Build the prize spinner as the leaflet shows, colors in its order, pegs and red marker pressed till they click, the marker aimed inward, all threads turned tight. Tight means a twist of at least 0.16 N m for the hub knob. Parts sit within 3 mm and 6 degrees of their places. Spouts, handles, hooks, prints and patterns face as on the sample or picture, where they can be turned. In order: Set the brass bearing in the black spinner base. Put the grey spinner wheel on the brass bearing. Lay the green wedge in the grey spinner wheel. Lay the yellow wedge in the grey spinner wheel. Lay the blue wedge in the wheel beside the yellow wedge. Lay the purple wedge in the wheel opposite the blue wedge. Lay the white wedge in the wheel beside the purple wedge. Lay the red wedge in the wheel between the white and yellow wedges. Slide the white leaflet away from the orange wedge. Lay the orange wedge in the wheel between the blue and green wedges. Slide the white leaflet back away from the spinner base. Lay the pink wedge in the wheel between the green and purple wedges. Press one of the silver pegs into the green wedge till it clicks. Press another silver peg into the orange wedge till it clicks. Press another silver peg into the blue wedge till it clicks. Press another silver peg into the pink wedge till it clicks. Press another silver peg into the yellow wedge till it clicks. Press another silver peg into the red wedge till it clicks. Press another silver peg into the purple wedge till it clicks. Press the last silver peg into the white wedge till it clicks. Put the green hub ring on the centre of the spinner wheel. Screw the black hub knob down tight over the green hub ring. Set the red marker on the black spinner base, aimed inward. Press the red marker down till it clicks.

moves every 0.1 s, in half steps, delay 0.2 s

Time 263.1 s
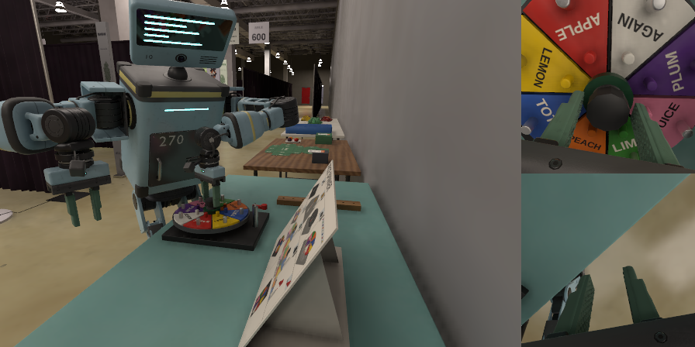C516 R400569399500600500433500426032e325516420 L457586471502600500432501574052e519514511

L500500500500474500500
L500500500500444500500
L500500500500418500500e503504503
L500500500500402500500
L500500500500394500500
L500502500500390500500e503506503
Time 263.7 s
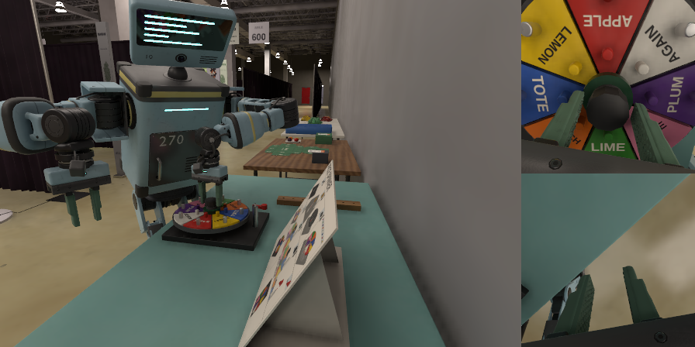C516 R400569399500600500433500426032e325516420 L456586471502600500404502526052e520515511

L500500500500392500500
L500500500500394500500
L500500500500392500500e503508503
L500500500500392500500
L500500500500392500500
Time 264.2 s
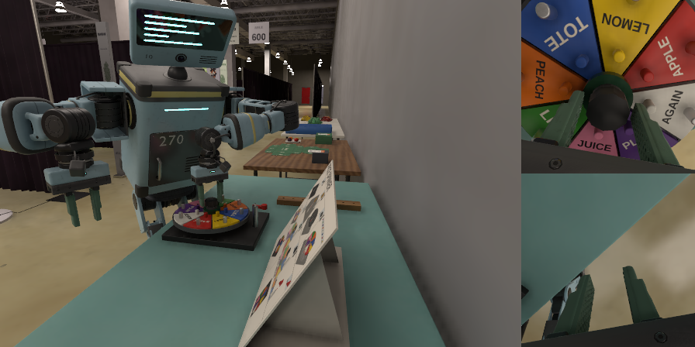C516 R400569399500600500433500426032e325516420 L456586471501600500435501424052e520518512

L500500500500392500500e503508503
L500500500500392500500
L500500500500392500500
L500500500500392500500
L501500499500390500500e500508503
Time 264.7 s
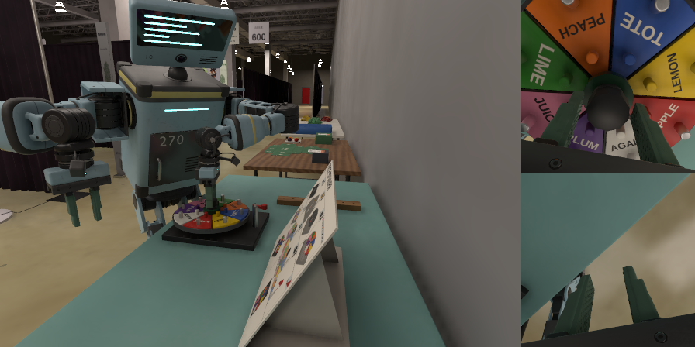C516 R400569399500600500433500426032e325516420 L456586471501600499519499402052e521521513

L500500500500392500500
L500500500500392500500
L500502500500392500500
L500500500500392500500e500512503
L500500500500390500500
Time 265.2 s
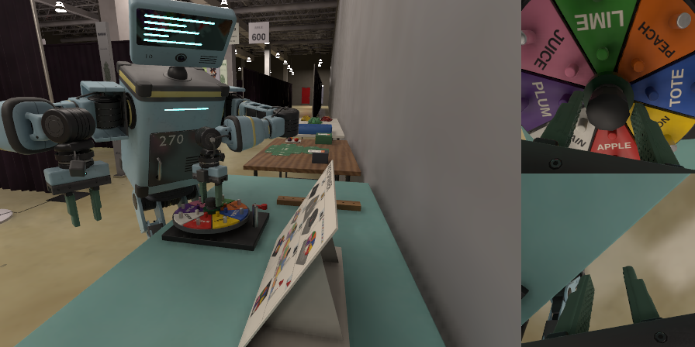C516 R400569399500600500433500426032e325516420 L457586471502600499593498464052e520524514

L500500500500392500500
L499502501500392500500e500516503
L500500500500394500500
L500500500499404501500
L500500500500422500460e500510503
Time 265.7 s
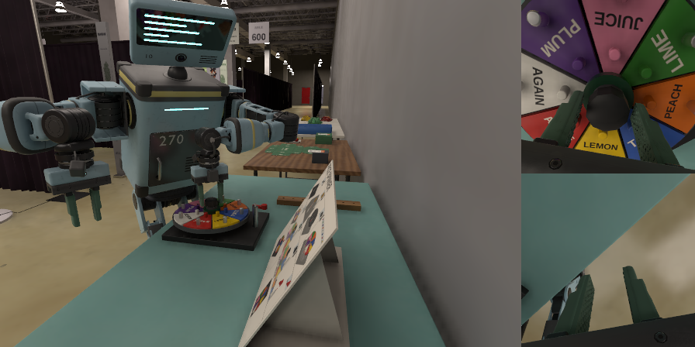C516 R400569399500600500433500426032e325516420 L457586471502600499580499561052e520528514

L500500500500452500460
L500500500500478500460
L500500500500494500490
L500500500500500500490
L500500500500500500490
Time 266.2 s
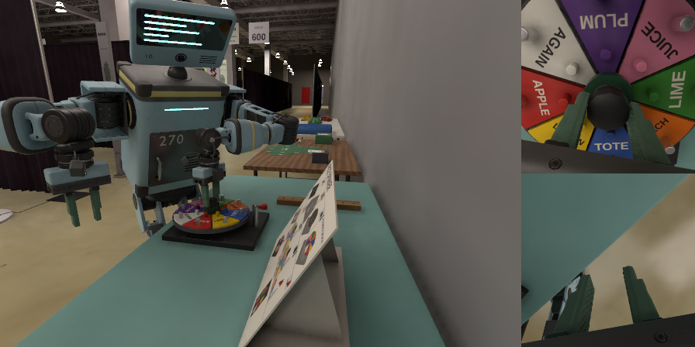C516 R400569399500600500433500426032e325516420 L457586471502600500549499587040e520530514

hold
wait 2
L500500500500526500500
L500500500500556500500
L500500500500582500500
L500500500500598500500e503480497
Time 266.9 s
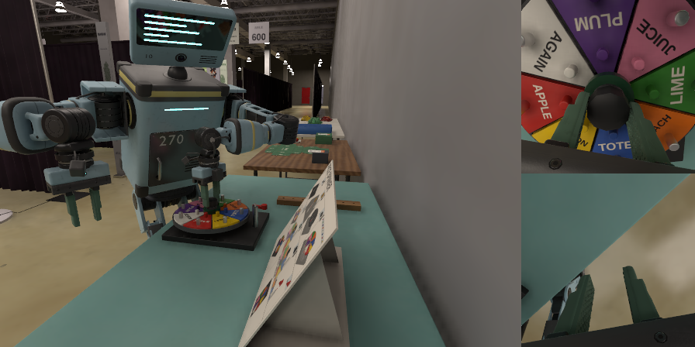C516 R400569399500600500433500426032e325516420 L457586471502600499566499575040e520529514

L500500500500604500500
L500500500500608500500
L500500500500606500500
L500500500500606500500e503482497
L500500500500608500500
